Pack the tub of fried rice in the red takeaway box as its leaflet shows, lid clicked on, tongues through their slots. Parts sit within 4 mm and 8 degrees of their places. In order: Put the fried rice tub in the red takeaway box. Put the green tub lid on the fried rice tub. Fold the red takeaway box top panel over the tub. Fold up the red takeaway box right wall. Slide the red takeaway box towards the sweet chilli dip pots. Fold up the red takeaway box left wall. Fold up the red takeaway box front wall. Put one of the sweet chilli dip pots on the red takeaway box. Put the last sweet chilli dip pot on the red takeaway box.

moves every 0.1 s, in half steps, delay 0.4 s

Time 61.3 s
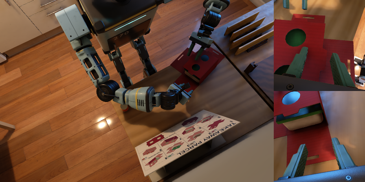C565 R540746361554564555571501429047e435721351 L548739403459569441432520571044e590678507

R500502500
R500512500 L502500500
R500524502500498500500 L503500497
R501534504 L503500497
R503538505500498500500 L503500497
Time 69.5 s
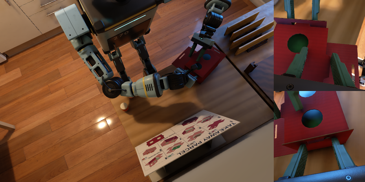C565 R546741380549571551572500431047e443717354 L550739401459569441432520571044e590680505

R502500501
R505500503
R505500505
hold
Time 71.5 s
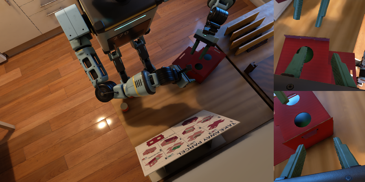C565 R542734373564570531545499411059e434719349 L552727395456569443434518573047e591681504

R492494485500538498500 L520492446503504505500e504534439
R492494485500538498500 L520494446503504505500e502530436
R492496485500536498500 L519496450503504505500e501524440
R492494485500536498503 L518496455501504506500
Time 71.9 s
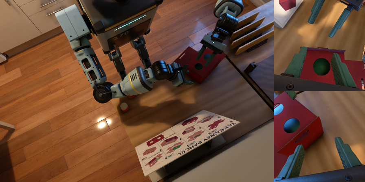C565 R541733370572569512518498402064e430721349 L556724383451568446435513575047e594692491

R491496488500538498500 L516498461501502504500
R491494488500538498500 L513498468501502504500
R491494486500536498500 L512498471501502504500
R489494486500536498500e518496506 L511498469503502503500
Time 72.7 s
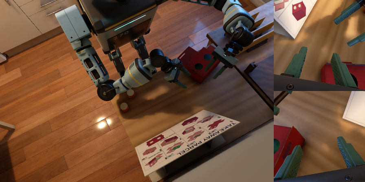C565 R537730364569566471462499408067e433727354 L563722364443566451439505579047e594701468

R489494486500538498500e528452489 L514498464501504504500
R487494487500536498500e529452491 L511500469503502503500
R489494490500530500500e525458492 L509502475
R492496494500522500500e518466496 L507500484500500502500
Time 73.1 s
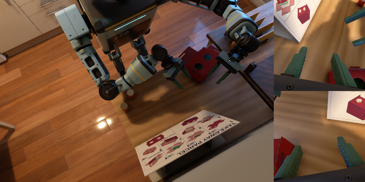C565 R534729361559565452438499422067e437720352 L566722357440565453440503580047e592703459

R495498497e508480498 L504498491
Re501494498
R500502500502500500500 L500502500
hold
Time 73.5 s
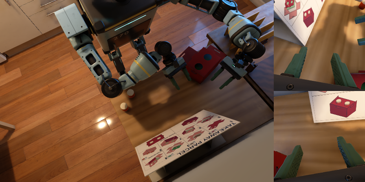C565 R532728358546564439420500439067e443710350 L568722351438565455442500581047e590703451

hold
hold
hold
hold
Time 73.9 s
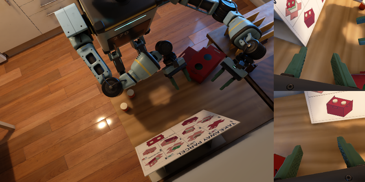C565 R531728358544565438419500442067e444708349 L569722350438564456442500581047e590703449

hold
B497500502
B487500506
B473501513
B459501519
B449502524
B442502527
R500500502 B439502529
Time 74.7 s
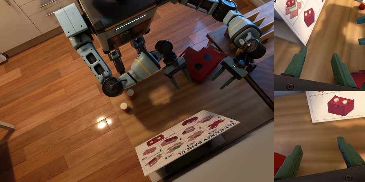C565 R532728360545565439419500441067e444708351 L569722352438564455441500581047e589703453

B441501528
B446501526
B455501522
B465501517
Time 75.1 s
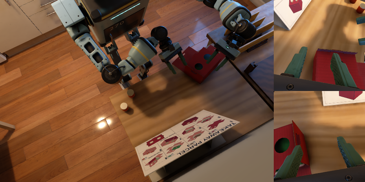C565 R529728385549565442423500436067e442708370 L566722380441564451436500577047e580703481

B478501511
hold
hold
hold
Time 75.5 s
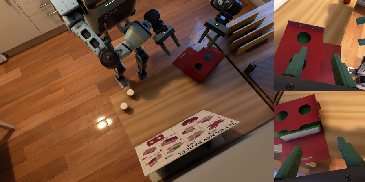C565 R524727411553564445428500430067e438708391 L561721409445564446430500572047e567703512

hold
hold
hold
hold
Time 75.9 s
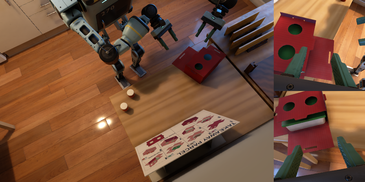C565 R522727420555564447430500429067e437708396 L560722419447564445428500570047e563703520

hold
hold
R500502500
R505512495e499490494 L500502500
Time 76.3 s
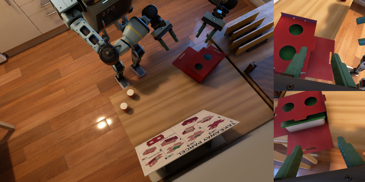C565 R522727420555565447430500429067e437708395 L560722418446564445429500570047e563703520

R507522488e500480490 L500506500
R511530485e499478488 L500512502
R512538483e500480490 L499514504
R516542480e500474492 L499514504
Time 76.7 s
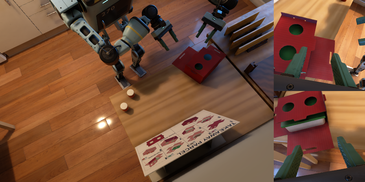C565 R522728419555565447430500428067e437708396 L560722418446564445429500570047e563703520

R517546477e503472493 L500514502
R516544480e505476495 L500514502
R514540482e506480499 L499514502
R513530485e506482501 L500508502
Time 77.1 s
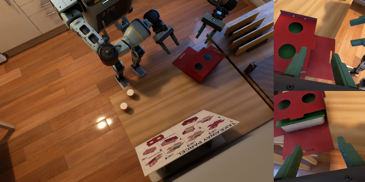C565 R524734417555565447430500429067e437703393 L560724419446564445429500570047e563704520

R510524489500498500500e504492501 L500506502
R505516495e500502500
R501504498 L500502500
hold
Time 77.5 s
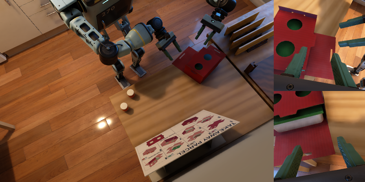C565 R528744412555565447430500429067e438698393 L559727419446564445429500570047e563705521

hold
R502510500
R502522500
R502532501e508502506
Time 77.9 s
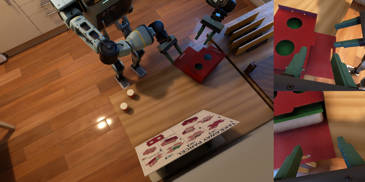C565 R529747411555565447431500428067e439697393 L560728419446564445429500570047e563705521

R502536501500502500500e512492509
R502530500e508498508
R500522498e501506504
R500514498e500506502
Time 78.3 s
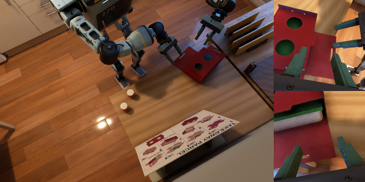C565 R530749410555565447431500428067e439699393 L560728420446564445429500570047e563705521

hold
hold
R500506500502500500486
hold
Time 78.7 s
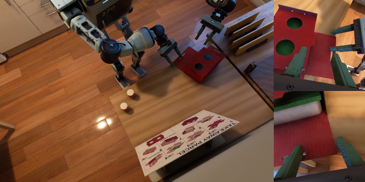C565 R530756411555564446430500429067e440699395 L560728420446564445429500570047e563705521

hold
hold
hold
R503506503502498500494
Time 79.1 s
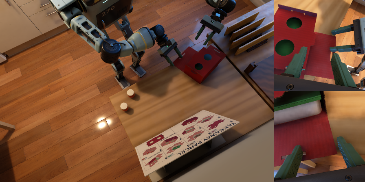C565 R530756410554564446430500429066e441698395 L559728420446564445429500570047e563705521

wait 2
R504496501515498511500
R506486499526498523500
R507476496529500526500
R505474495526500525500
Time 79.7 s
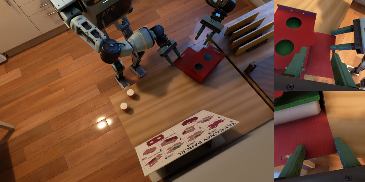C565 R530756410554564445429499429057e441698395 L559728420446564445429500570047e563705521

R497482495515500513500
R486492491507500503500
R474498485
R467498481
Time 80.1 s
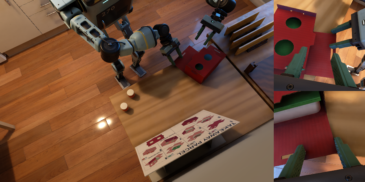C565 R530753410542580458430499429057e441695394 L560728420446564445429500570047e563705521

R458500477
R451500474
R449500473
R451500472e456490469
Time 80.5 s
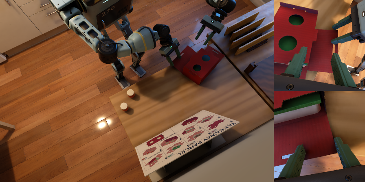C565 R527751407539584462431500428057e439693392 L560728420446564445429500570047e563705521

R455500475
R463498480 L500502500
R472500484 L500512500
R481498488502502501500 L500524500
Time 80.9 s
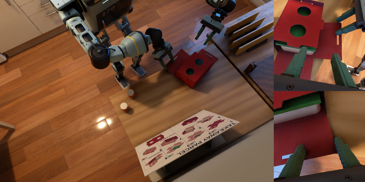C565 R516751402539584462431500428057e430693384 L560728419446564445429500570047e563705521

R494488491511502512500 L500544500
R506480490519500520500 L502556500
R509484494514500515500 L502538500
hold
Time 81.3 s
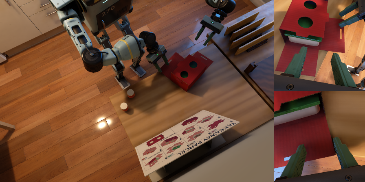C565 R509751397539584462430501429051e422691379 L560730419446564445429500570047e562705521

R498500500
R498500500500500500516 L500500500
R500500500495500495500 L502512500
R500498502489498488500 L502526500501500498500
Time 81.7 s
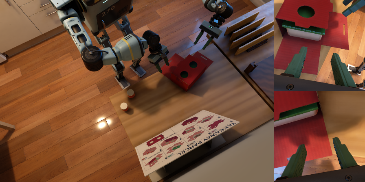C565 R509748396530591471430500429051e422689379 L560738419446564445429500570047e561709522

R499498504483498481500 L504544499505498497500
R497498505476498477500 L508560498505498495500
R495498505474498475500 L508566498505498495500
R495496505473498473500 L506560499505498495500
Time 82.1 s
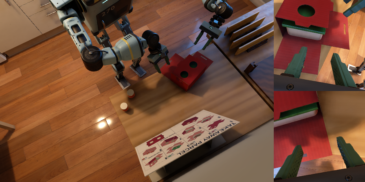C565 R509748396532589468430500429067e422689379 L560740420447564445429500570047e561709521

R497496505478498476500 L503546497
R497498503484498483500 L500532498
R498498500489500490500 L500516500
hold
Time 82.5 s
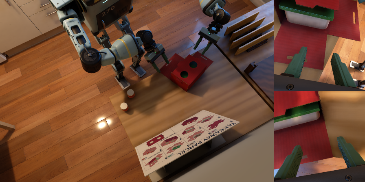C565 R508747397548575454431500428067e420691378 L561752419449568447428500569047e559713520

hold
R502502500 L500506502502500500486
hold
hold
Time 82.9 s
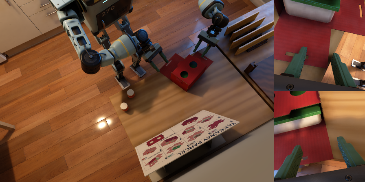C565 R508747397556564448432500427067e418694378 L561757419450569447428500569047e558715519

hold
hold
L500506500500500500494
hold
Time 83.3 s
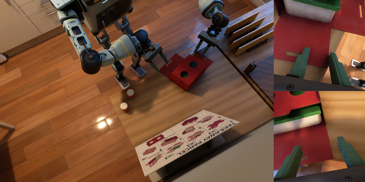C565 R508747398556564447431500427067e419694378 L562757419450569448428500569037e558715519

hold
hold
hold
R501500498e502492500
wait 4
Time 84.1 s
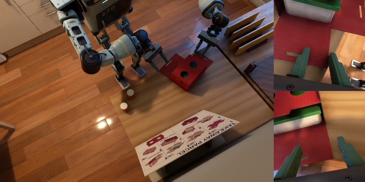C565 R508747398556564447431500427067e419694378 L562757419450569447428500569037e558715519

L498496500513500487500
L496486499525500476500
L495476495529500473500
L494472493527500473500
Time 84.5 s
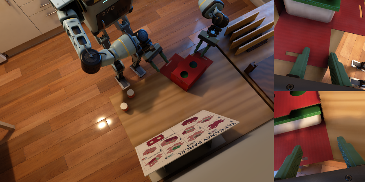C565 R508747397556564447431500427067e419693378 L562757419450569447428500569037e558715519

L492472492527500475500
L489472490527500475500
L485470487527502475500
L482470484527502475500
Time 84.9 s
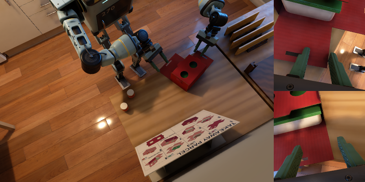C565 R508747397556564447431500427067e419693378 L561755419461582459427500569037e560709516

L479472478529500473500
L479476478527500475510
L484484485515502486500
hold
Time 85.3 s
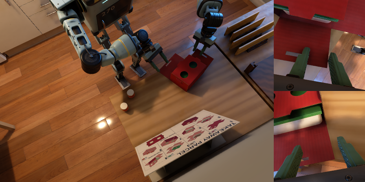C565 R508747397556564447431500427067e419693378 L559748416481596480427500569037e561701506

L500500502500500500500
L505500505499500502500
L527498518488500511500
L551498535476500522500
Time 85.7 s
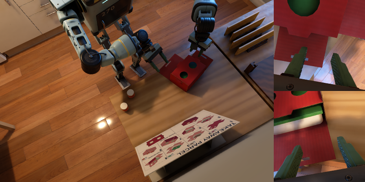C565 R508747397556564447431500427067e419693378 L555743413496600495427500569047e557695493

L568510544471500527500
L568528538471500527500
L550548513471500527500
L530556487471500527500
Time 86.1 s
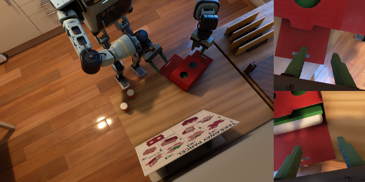C565 R508747397556564447431500427067e419693378 L558743414492599491427500569047e559696496

L512544471471500527500
L500522465471498525500
L491490471473498525500
L485466479476500522500
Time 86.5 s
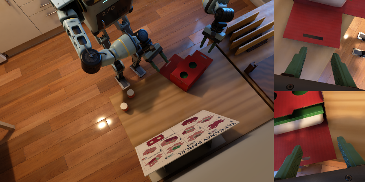C565 R508747397556564447431500427067e419693378 L572750421470590469428500569047e562702511

L481456480486500511500
L476460477
L471466472
L468476466
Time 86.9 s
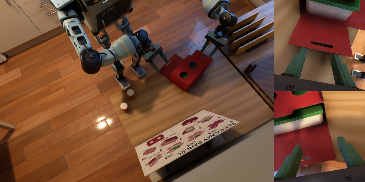C565 R508747397556564447431500427067e419693378 L572754415456576453427500569047e559709509

L465486463
L465492465
L473496473
L481498482
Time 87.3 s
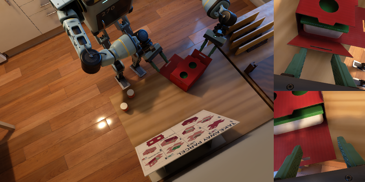C565 R508747397556564447431500427067e419693378 L566745409452571448427500568047e559708508

L489500488
L491500490
L494500493
hold
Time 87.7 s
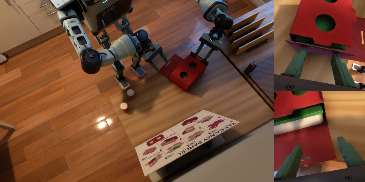C565 R508747397556564447431500427067e419693378 L560743403452571448427500569047e557708503

hold
L500500500
L498500499
L494502493
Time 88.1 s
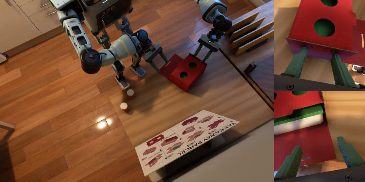C565 R508747397556564447431500427067e419693378 L558743400452571448427500569047e557708501

L492502492
L494500493
hold
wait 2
R500512500 L503484503
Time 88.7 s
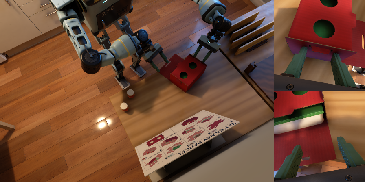C565 R508747397556564447431500427067e419693378 L557743399452571448427500569047e556708500

R498524500 L506466507
R498534500 L505450505
R498536500 L497444497500502502520
R498528500 L483462473499502502500
R500516500 L470488451495500505500
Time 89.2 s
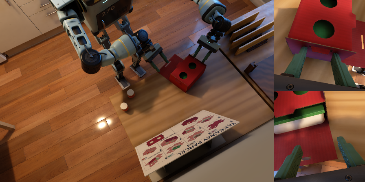C565 R508747397556564447431500427067e419694379 L556743399452571449427500569047e557707500

R500512500 L466502442495500505500
R500510500 L471500445495500505500
R500506500 L482500467
L493502489
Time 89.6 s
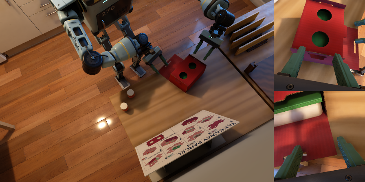C565 R508754397556564447431500427067e419698379 L557732399451570449428500569053e557703498

hold
R500506500502500501486
L502500500
hold
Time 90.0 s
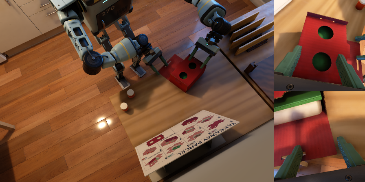C565 R508756397556564447431500427067e419699380 L549731387448567446428500569067e553703489

R503506503
hold
R503506503502498500494
hold
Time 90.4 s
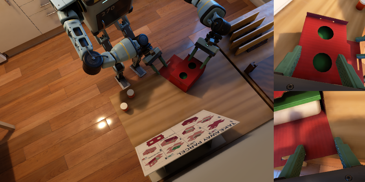C565 R507756397555564446431499428057e419699380 L549732387449567446428500569067e553703489

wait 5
R504496501513498511500e503480495 L502522500
R506486501526498523500 L502540500
R508476498529500526500 L502534500
R507470494529500526500 L502514500
R508468492526500525500
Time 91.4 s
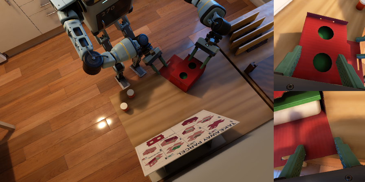C565 R507756397555564446431499428057e419699380 L549732387449567446428500569067e553703489

R512468489526502525500 L498506500
R515470486527502527500
R519470483527502527500
R522472480526502525500
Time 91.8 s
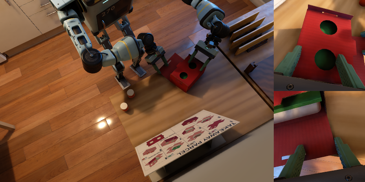C565 R508753397543580458431499427057e421691379 L550737387449567446428500569067e552706489

R522474479524500523510
R515484484514500515500
hold
hold
